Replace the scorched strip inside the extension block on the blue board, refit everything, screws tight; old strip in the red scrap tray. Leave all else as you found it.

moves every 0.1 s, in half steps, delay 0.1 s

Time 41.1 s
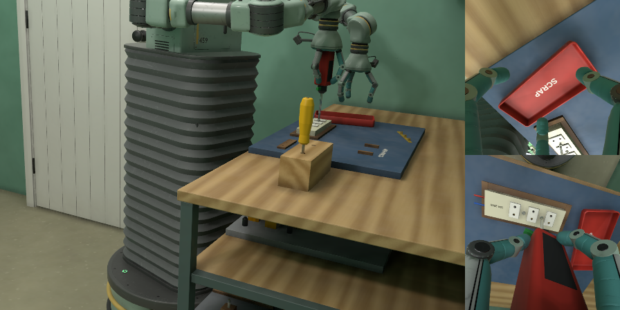C515 R573541663501600502564498577039t500475645i526514646m475514646e521496615 L608560702500600500591500458093t500555647i547473647m453473647e592487769

hold
hold
hold
R498492498
R498488498
hold
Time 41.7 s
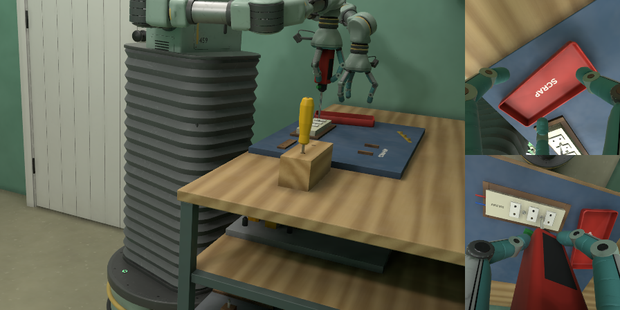C515 R573540663501600502564498577039t500475645i526514646m475514646e521495615 L608560702500600500591500458093t500555647i547473647m453473647e592487769

R496494500500500498500
hold
R496498500
hold
hold
R496498500
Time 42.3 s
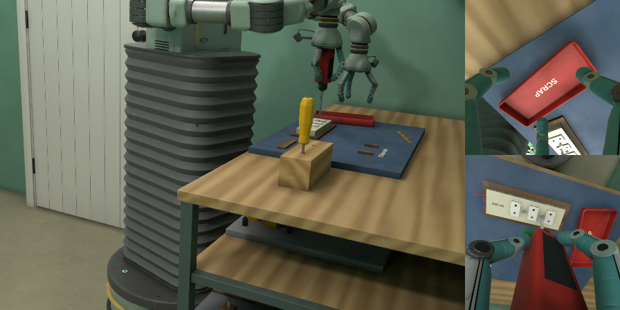C515 R573539663502600502564497577039t500475645i526514646m475514646e521495615 L607560702500600500591500458093t500555647i547473647m453473647e592487769

R496504500
R496510500
R496512500
R496512500
R498512500
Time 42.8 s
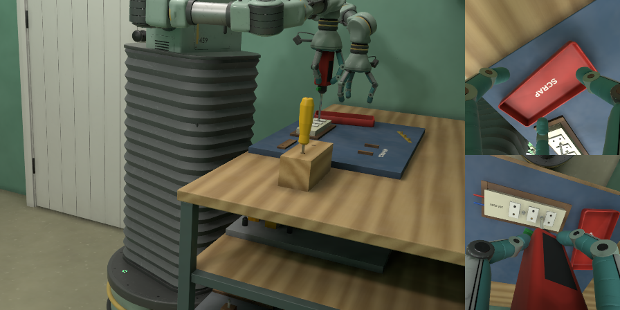C515 R573542663501600502564497577039t500475645i526514646m475514646e521496615 L607560702500600500591500458093t500555647i547473647m453473647e592487769

R498514500
hold
hold
hold
R498512498
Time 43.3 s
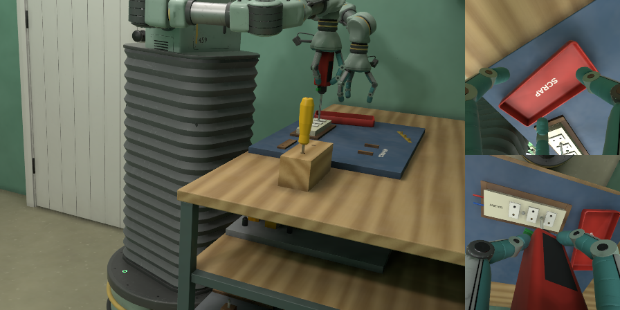C515 R573542663502600502564497577039t500475645i526514646m475513646e521497615 L607560702500600500591500458093t500555647i547473647m453473647e592487769

hold
hold
hold
R498502500
R498494500
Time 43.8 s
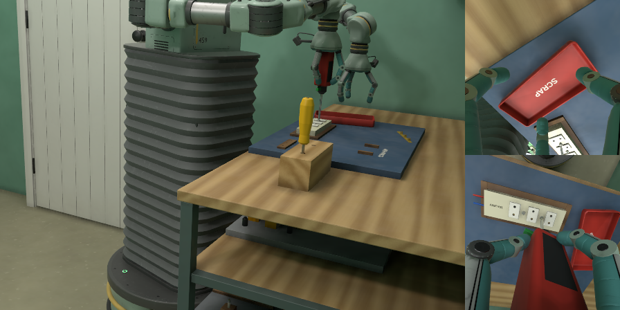C515 R573542663502600502564497577039t500475645i526514646m475514646e521497615 L607560702500600500591500458093t500555647i547473647m453473647e592487769

R498488500
R496484500
hold
hold
hold
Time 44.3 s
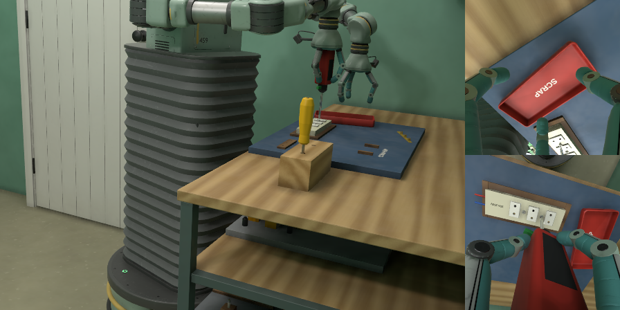C515 R573541663501600502564497577039t500475645i526514646m475514646e521495615 L608560702500600500591500458093t500555647i547473647m453473647e592487769

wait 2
R498498500
R498504500
R498510500
R498512498
R498512498
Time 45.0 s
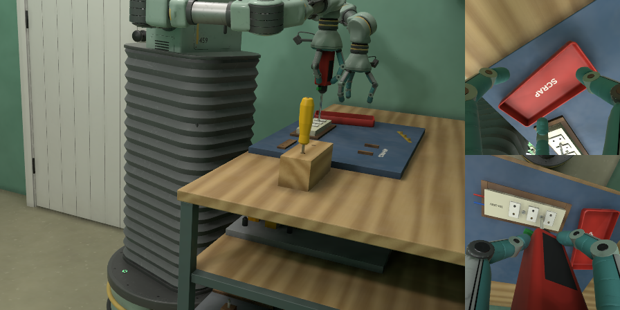C515 R573542663501600502564497577039t500475645i526514646m475514646e521496615 L608560702500600500591500458093t500555647i547473647m453473647e592487769

R498514500
hold
R498512500
hold
hold
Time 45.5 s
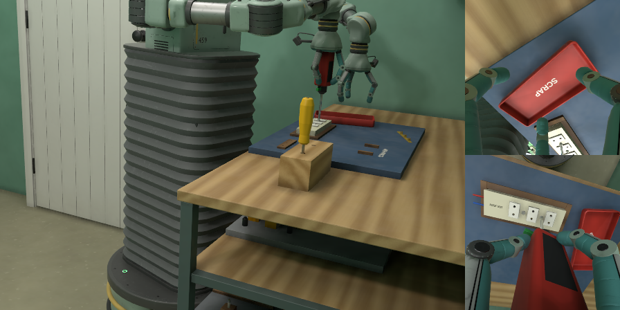C515 R573542663502600502564497577039t500475645i526514646m475514646e521496615 L607560702500600500591500458093t500555647i547473647m453473647e592487769

hold
hold
hold
hold
R498504498
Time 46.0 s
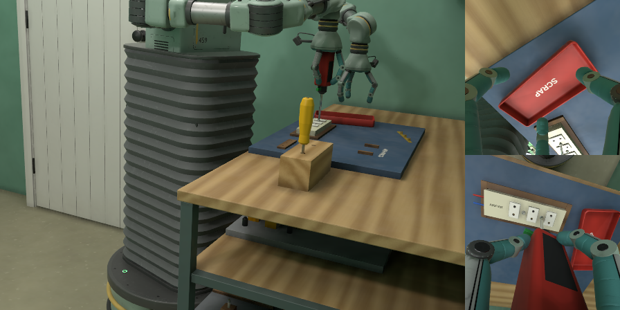C515 R573542663502600502564497577039t500475645i526514646m475514646e521496615 L607560702500600500591500458093t500555647i547473647m453473647e592487769

R498496498
R498490498
R498486500
R496486500
hold
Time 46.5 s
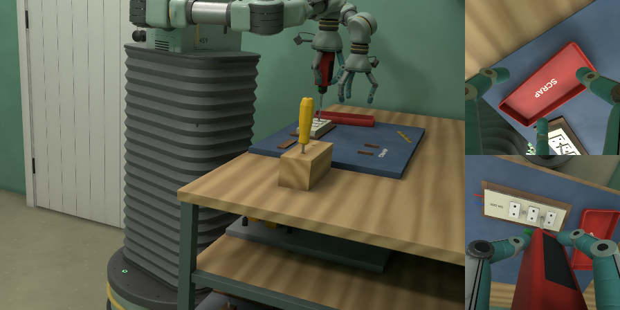C515 R573542663501600502564498577039t500475645i526514646m475514646e521496615 L608560702500600500591500458093t500555647i547473647m453473647e592487769

hold
hold
hold
R496498500
R496504500
R494510501
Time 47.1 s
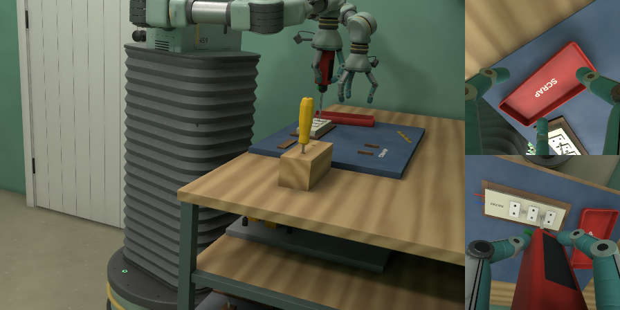C515 R573541663502600502564497577039t500475645i526514646m475514646e521495615 L608560702500600500591500458093t500555647i547473647m453473647e592487769

R496512500
R496512500
R498514500
hold
hold
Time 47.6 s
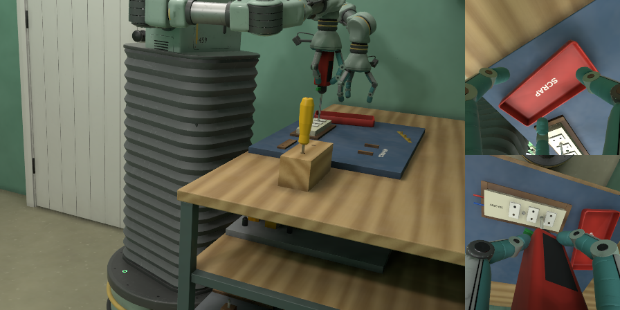C515 R573542663502600502564497577039t500475645i526514646m475514646e521496615 L607560702500600500591500458093t500555647i547473647m453473647e592487769

R498510498
hold
Ri465478477
R498512500
R500512498i469475478m541485476
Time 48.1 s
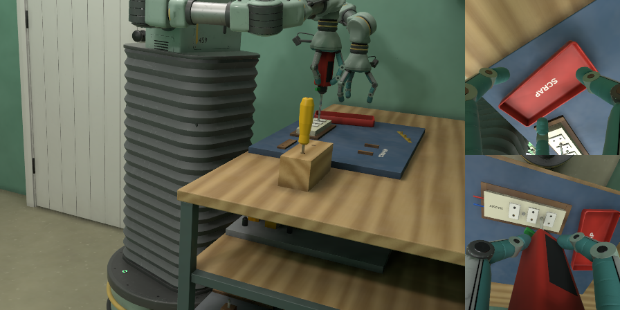C515 R573542663501600502565497576039t500475645i522517646m471510646e521496615 L607560702500600500591500458093t500555647i547473647m453473647e592487769

Ri471474478m543487476
hold
Ri472472478m544489475
Ri473470478m545490475
hold
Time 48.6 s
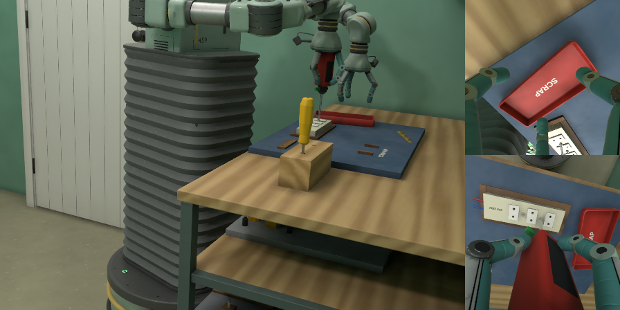C515 R573542663501600503567497574039t500476645i520519645m470508646e521497615 L607560702500600500591500458093t500555647i547473647m453473647e592487769

R500510498498500498500i474469478m545492475
R500504498498514498500
R500500500498530498500t499526486i474468477m546493474
R500496500498538498500
R498494500498532498500
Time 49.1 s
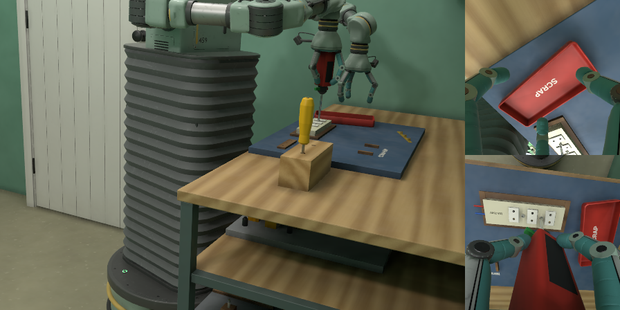C515 R573542663501600502577498564039t500475645i524515646m473512646e521497615 L608560702500600500591500458093t500555647i547473647m453473647e592487769

R496494500500516498500
R496494502500504498500t499526486i467475476m540486475
hold
Rt499526486i465477476m538485476
R496494500
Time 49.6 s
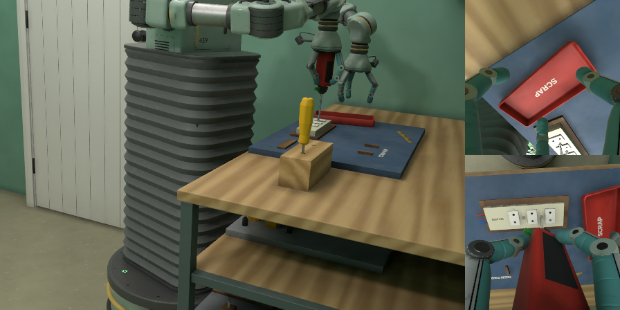C515 R573542663502600502584498554039t500475645i527512646m476515646e521498615 L607560702500600500591500458093t500555647i547473647m453473647e592487769

R496494500500506498500
R496494500500522498500
R496494500500528498500
Ri463479476m536483476
Ri461481476m534481477
hold
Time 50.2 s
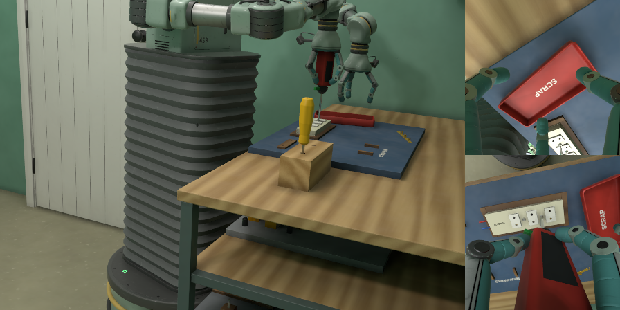C515 R573542663502600501591497542039t500475645i529510646m479516646e521498615 L608560702500600500591500458093t500555647i547473647m453473647e592487769

Ri460482475m534480477
hold
R496494498502502500500
R498494498502504500500
R496490498i460483475m534479476
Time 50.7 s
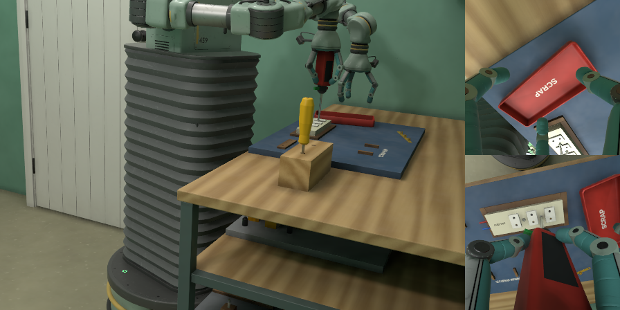C515 R573542663502600501591497542039t500475645i529511646m478515646e521498615 L608560702500600500591500458093t500555647i547473647m453473647e592487769

R496486500
R496486500
hold
Ri460484475m534479476
R496494500
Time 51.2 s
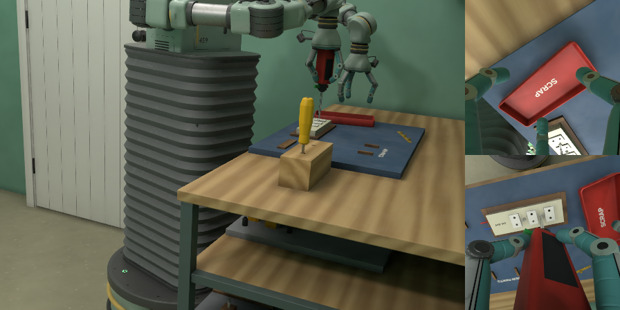C515 R573540663502600502591497541039t500476645i528511646m477515646e521498615 L607560702500600500591500458093t500555647i547473647m453473647e592487769

hold
hold
R496492500i460484475m534478476
R496488500
R496488500500492500500
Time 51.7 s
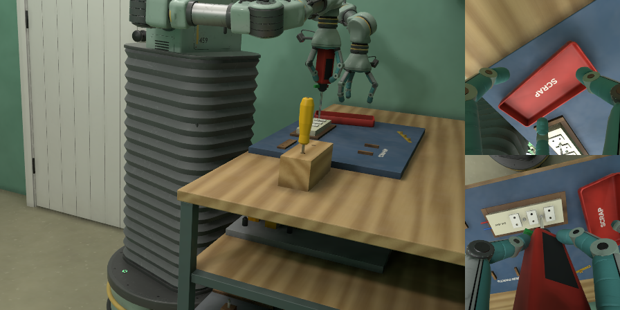C515 R573540663502600502591497541039t500476645i528512646m476514646e521497615 L608560702500600500591500458093t500555647i547473647m453473647e592487769

R498492500500482500500
R498496498500468500500
R496498498500456500500
R496498498500452498500
R496498500500452498500
